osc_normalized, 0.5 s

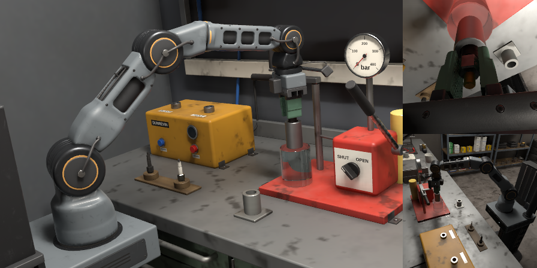R 589 -198 215, 1 -1 -100, -50 -87 0, 22. Camera -505 -1030 561, 65 71 -27, 71 -70 -11

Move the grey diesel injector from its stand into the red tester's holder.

[0.002, 0.000, -0.003, 0.012, 0.005, 0.000, 0.27]
